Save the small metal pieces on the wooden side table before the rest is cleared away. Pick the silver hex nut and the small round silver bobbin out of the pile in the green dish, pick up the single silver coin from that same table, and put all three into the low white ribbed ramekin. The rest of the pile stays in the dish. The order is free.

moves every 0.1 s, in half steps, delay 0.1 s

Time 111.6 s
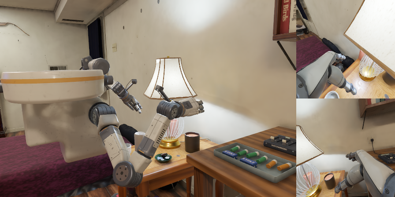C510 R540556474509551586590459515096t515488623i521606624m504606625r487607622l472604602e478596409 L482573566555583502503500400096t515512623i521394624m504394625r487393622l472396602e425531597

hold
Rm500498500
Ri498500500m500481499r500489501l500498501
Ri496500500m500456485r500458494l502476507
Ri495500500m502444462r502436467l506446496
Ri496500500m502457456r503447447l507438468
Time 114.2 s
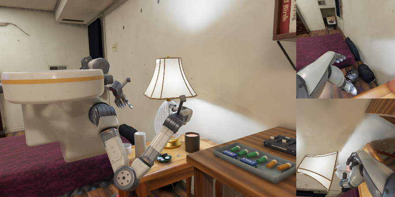C510 R533554491477475594590532531017t517524606i517568607m506543574r490540565l479539559e475605417 L459573599548583528551500414096t515512623i521394624m504394625r487393622l472396602e394534600

R497502508508496515500 L491500508502496501500
Rt500499501 L497500503
hold
R502500501500500500500
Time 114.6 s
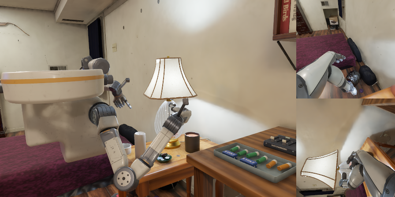C510 R532554492477470592587537534019t517523607i517570607m506543574r490540566l478539559e475605418 L457573600547583529552501415096t515512623i521394624m504394625r487393622l472396602e393534600

hold
R500500500
R498496499 L500496500
R500484500e499482497 L500484500e499480497
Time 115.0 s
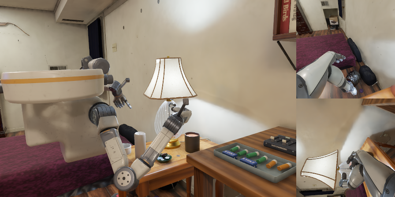C510 R532554492477469592587537534019t517523607i517570607m506543574r490540566l478539559e475605418 L458573600547583529552501415096t515512623i521394624m504394625r487393622l472396602e393534600

R500466500e499464497 L500466500e498462499
R500454500e501454498 L500454500e500454500
R500446500e505452497 L500448500e500454500
R500448500e504452499 L500448500e500454500
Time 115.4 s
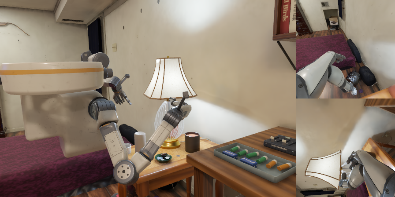C510 R532544492477469592587537534019t517523607i517570607m506543574r490540566l478539559e476596417 L458563601547583529552501415096t515512623i521394624m504394625r487393622l472396602e393525600

R500456500e500456500 L500454500e500456500
R500458500e500458500 L500458500e500456500
R500460500e500460500 L500460500e500458500
R500460500e500460500 L500460500e500460500
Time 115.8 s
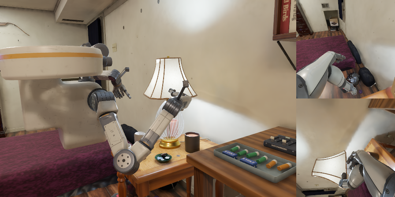C510 R532534492477470592587537534019t517523607i517570607m506543574r490540566l478539559e476586417 L458553601547583529552501415096t515512623i521394624m504394625r487393622l472396602e393516600

R500468500e495464503 L500468500e502462501
R500484500e492476504 L500484500e501474503
hold
hold
